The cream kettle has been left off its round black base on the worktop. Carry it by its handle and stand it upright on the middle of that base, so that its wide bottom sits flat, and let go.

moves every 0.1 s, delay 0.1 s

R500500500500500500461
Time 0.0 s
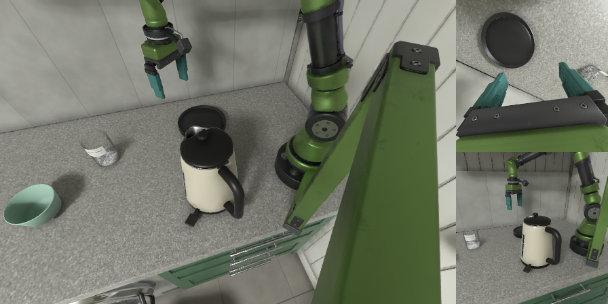C551 R458588382500600500450500413094e528511356

R500499497500499500500
R501499492501498499500
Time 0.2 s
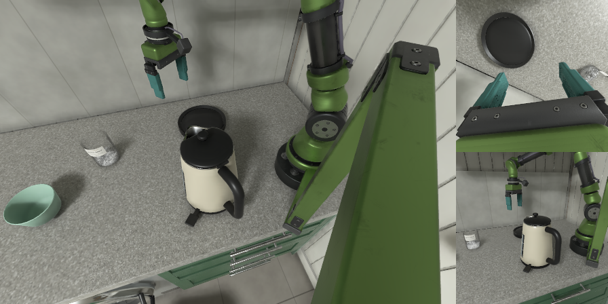C551 R458588382500600500450500413094e528511356

R501497482502495498500
R501494471502491496500
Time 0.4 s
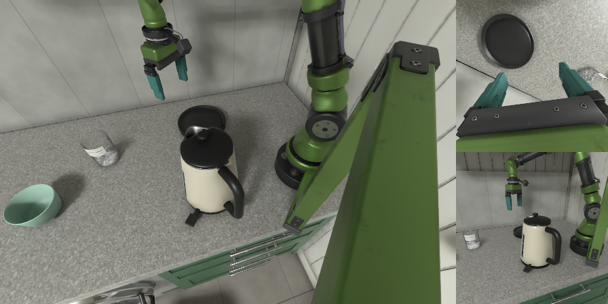C551 R458587380501600501452501412087e528511355

R502491461503488494500
R503489454503486493500
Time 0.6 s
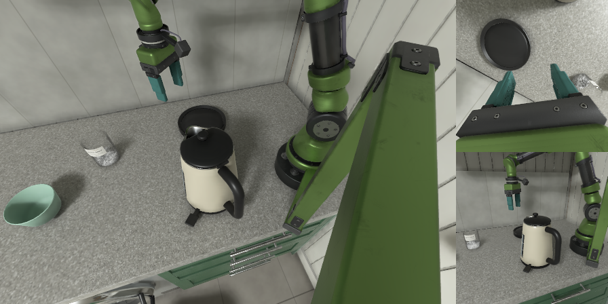C551 R458586373504600503459504409058e529510353

R504487450503485493500
R505485449503485493500
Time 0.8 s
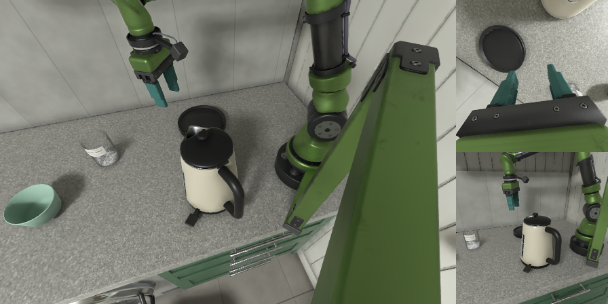C551 R459583362509599506470509405055e529510351

R507485449502485493500
R508486450502485492500
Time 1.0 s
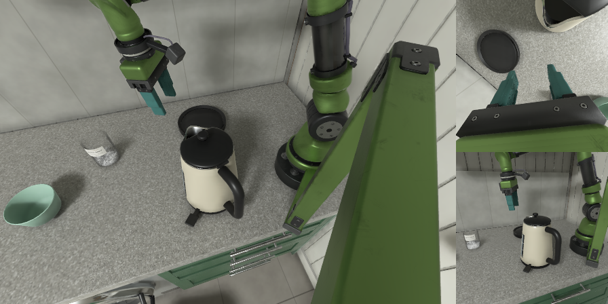C551 R460580351513599510481512403055e529510348

R509487450502486492500
R511489449501487492500
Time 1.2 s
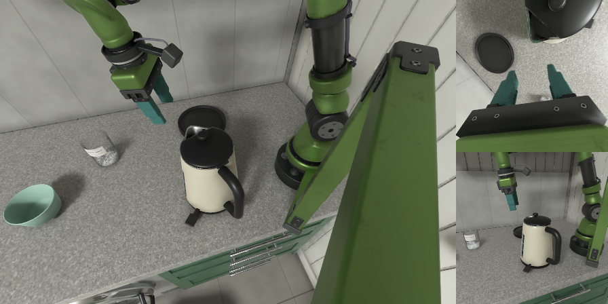C551 R462577341518598513493515401055e529510345

R514492449501487492500
R517495450501487491500
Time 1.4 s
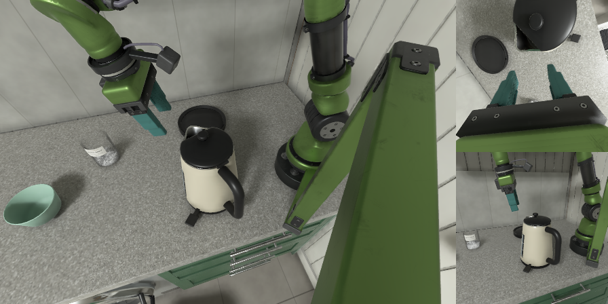C551 R465575330522596516503516401055e527511342

R520500452500487491500
R523506453500488491500
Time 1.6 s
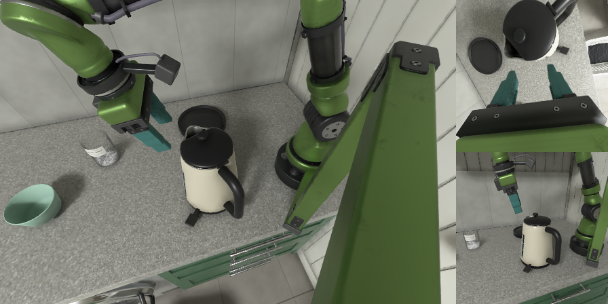C551 R469574319526595519514516402055e525512339

R527512456500488492500
R530518460500488492500
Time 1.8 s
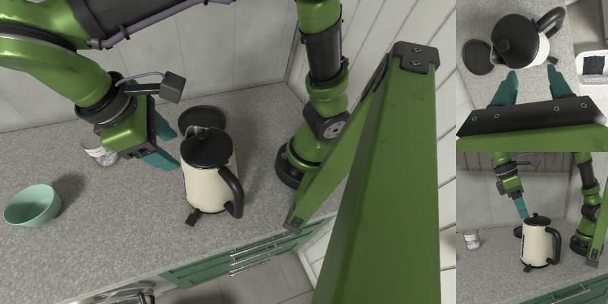C551 R474576309530593522524515404055e524513336

R532525466499489491500
R533530471499489491500
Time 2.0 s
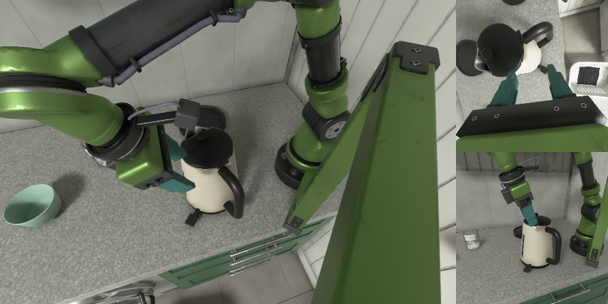C551 R481580301534591525533513407055e523513333

R531530477499490492500
R527528483499492493500
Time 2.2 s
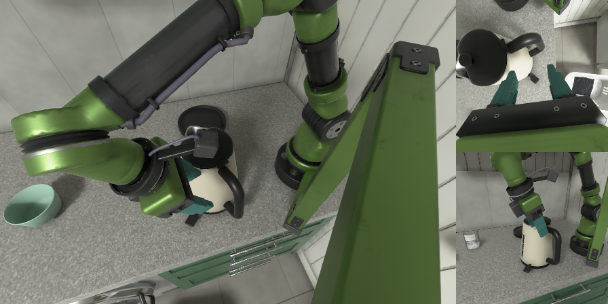C551 R488587295537589528542511410055e522514331

R520522489499494495500
R513515494499496496500
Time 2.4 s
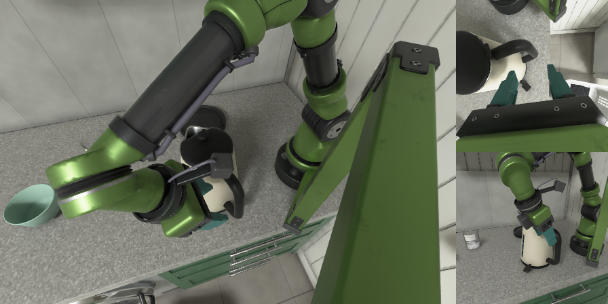C551 R493592292540587529547508412055e521515329

R507508497
hold
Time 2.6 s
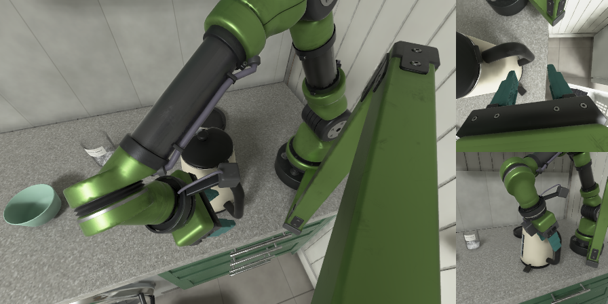C551 R496595291542586530549506413055e520516328

R500500499500500500500
hold
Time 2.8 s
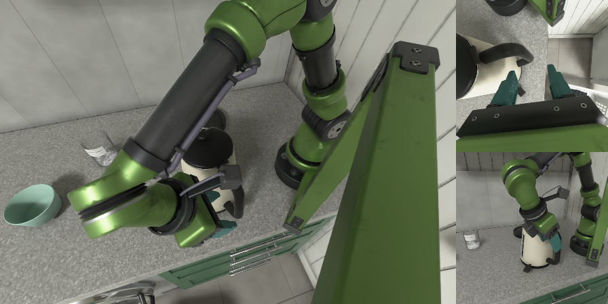C551 R496595291542586530549506413055e520516328

hold
R501502503
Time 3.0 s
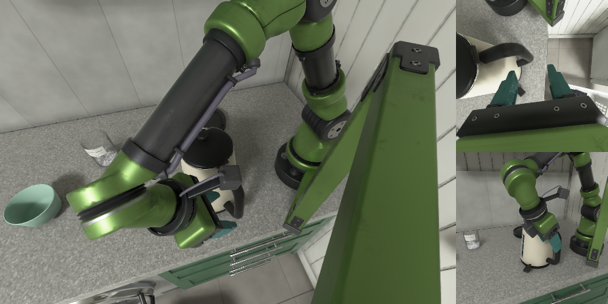C551 R496595291542586530549506413055e519516327

R504506506501500499500
R507511510503500496500
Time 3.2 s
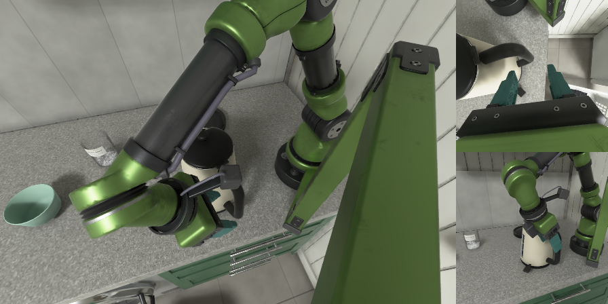C551 R496596291542586530549506413055e520516328

R510515513506500492500
R513519515508500489500
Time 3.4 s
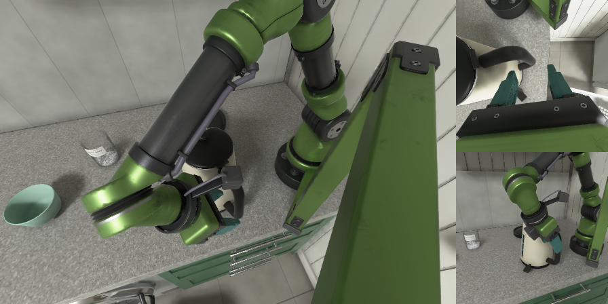C551 R498599294545583533550507413055e519517328

R516523515509500487500
R518524515507500490500
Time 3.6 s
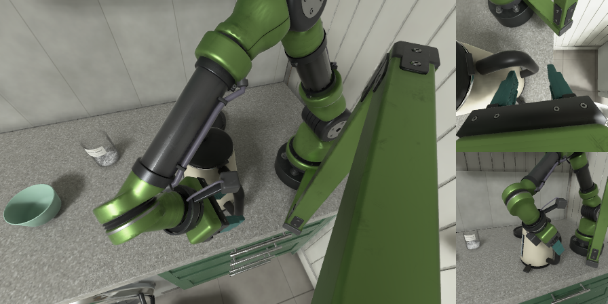C551 R501603297552577538550508414055e516519327

R519523514504500495460
R515518511501500499460
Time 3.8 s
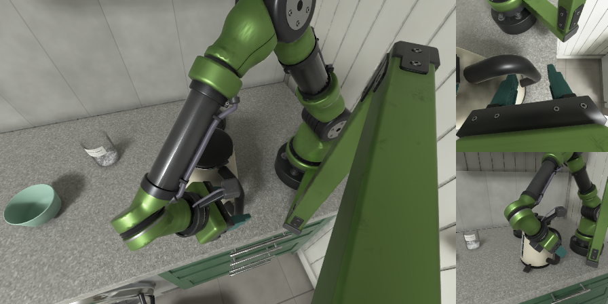C551 R505608300557571541551509414055e512522325

R509512507500500500460
R505506504
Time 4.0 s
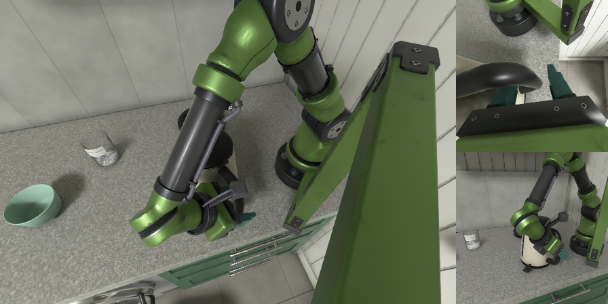C551 R508612302557571542551509414048e512522325

R502503502500500500460
hold
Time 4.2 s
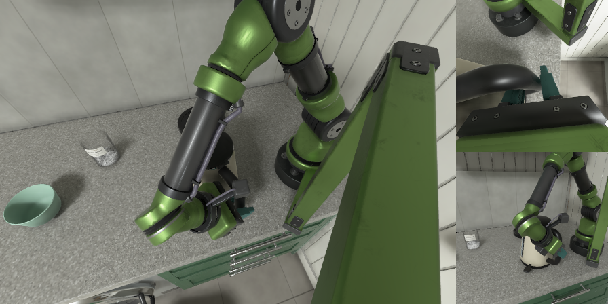C551 R509613303558571541551508414030e512522326

hold
hold
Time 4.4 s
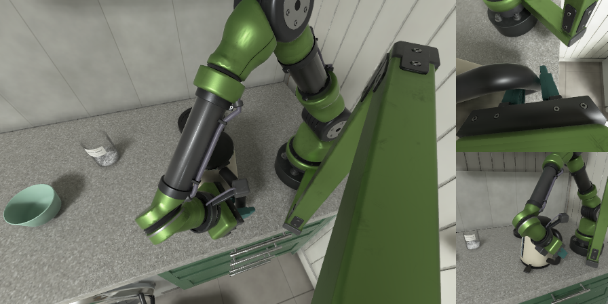C551 R509613303558570540551507414030e512522326

hold
R499497501
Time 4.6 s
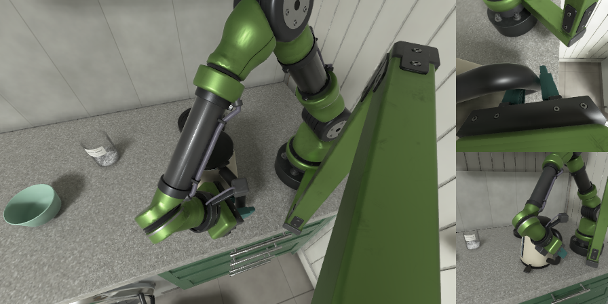C551 R509613303559570540551506414029e512522326

R499492501
R500482500
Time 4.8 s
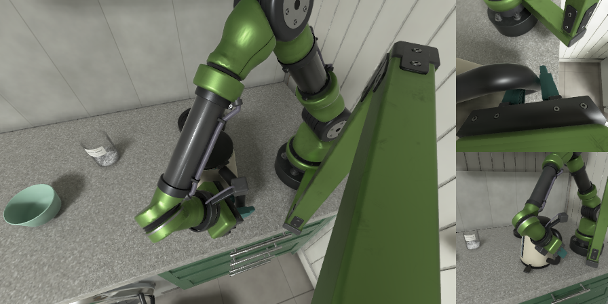C551 R509613303559570540551506414029e512522326

R499471499
R498467499
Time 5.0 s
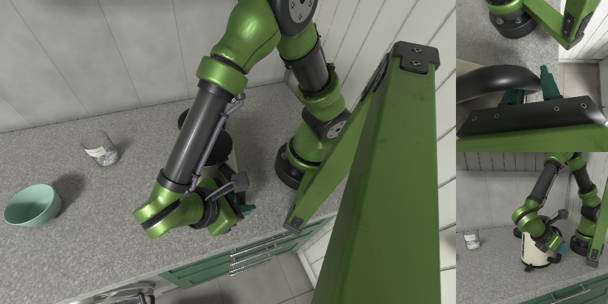C551 R509609303559571539551505414033e513520327

R498474500
R499484500
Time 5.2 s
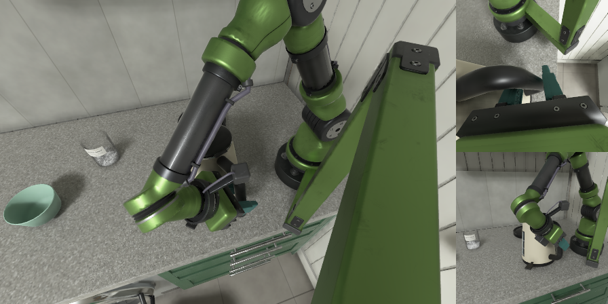C551 R509602303559571539551505414037e516518328

hold
R499496500
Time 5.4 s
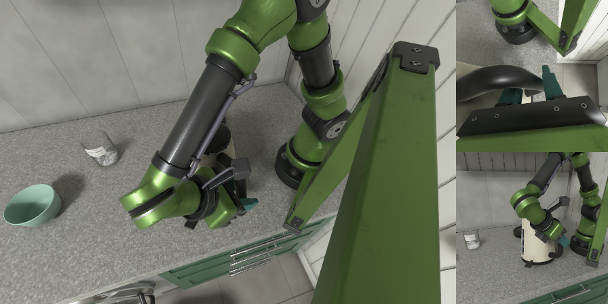C551 R509600303559571539551505414037e518517329

hold
R498497500505500504500
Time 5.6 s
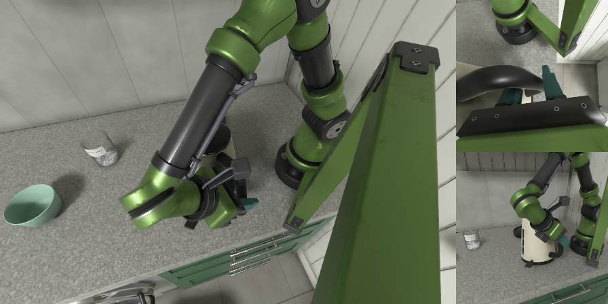C551 R509600303559571539551505414037e518517329

R498496503
R498494507505500504500
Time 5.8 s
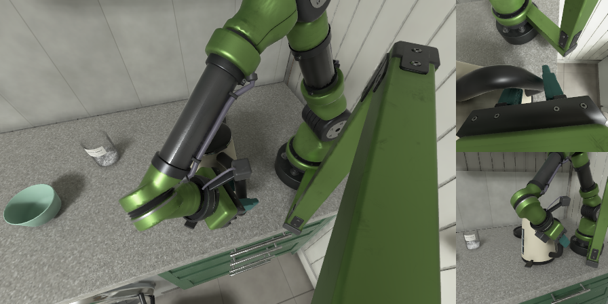C551 R509600303558571540551506414038e518517329

R496491515506500504500
R494488523507500504500
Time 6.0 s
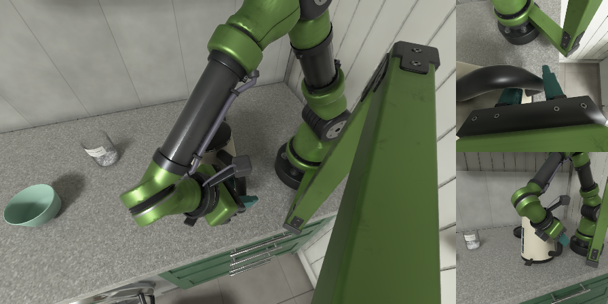C551 R509599305558571540551507414038e519516329

R493488534509500504500
R491490543511501504500
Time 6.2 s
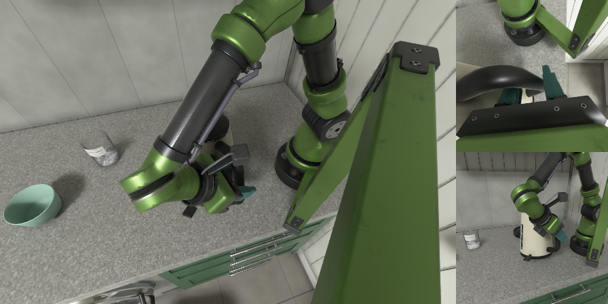C551 R507597310557570542551510415039e521515331

R490494550512501504500
R489497553512500504500
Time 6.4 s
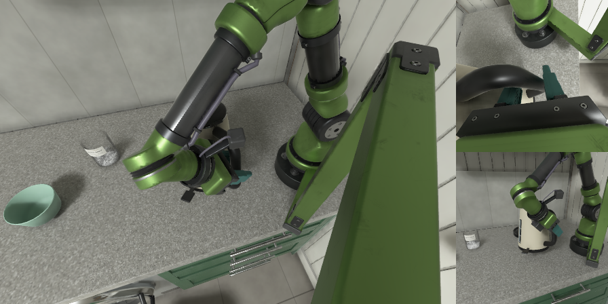C551 R506596320557568546550515415039e523513334

R489499554510500504500
R489498554
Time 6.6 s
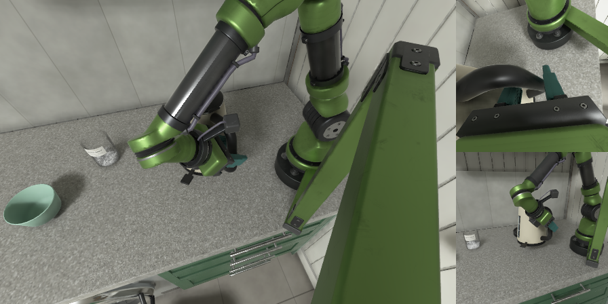C551 R504596332556566549550520416039e524512336

R488499555
R488500555
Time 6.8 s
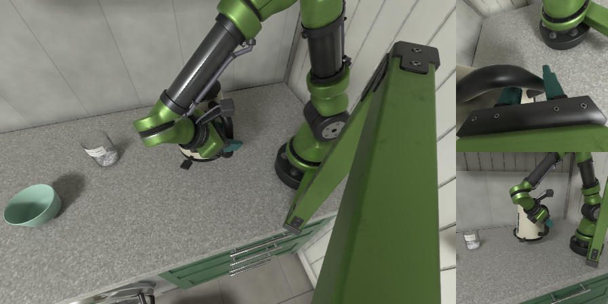C551 R502597343556566550550521416039e525512339

R488502552
R489503547
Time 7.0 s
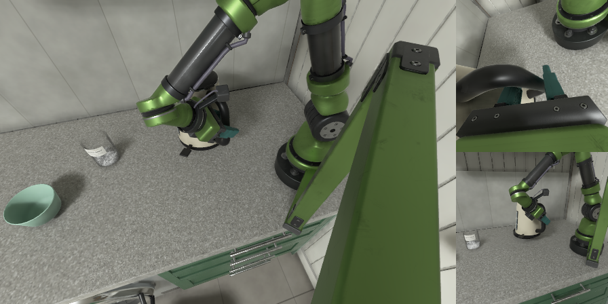C551 R500598355556566550550521416039e526511342

R490503540
R492503532505500504500
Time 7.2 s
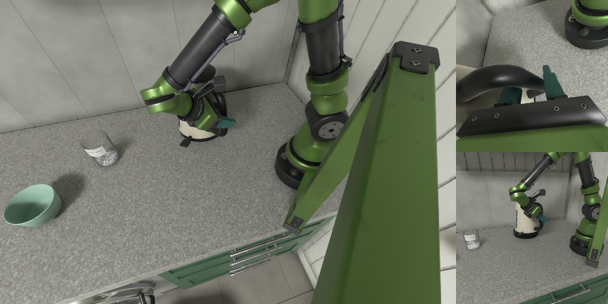C551 R498599364557566550550521416039e525512344

R493502523
R494500515
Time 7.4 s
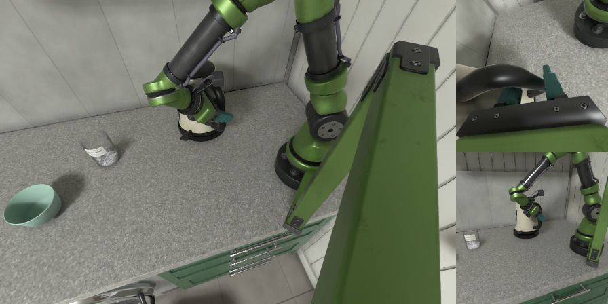C551 R497600370556566550549522416040e524512346

R496498508
hold
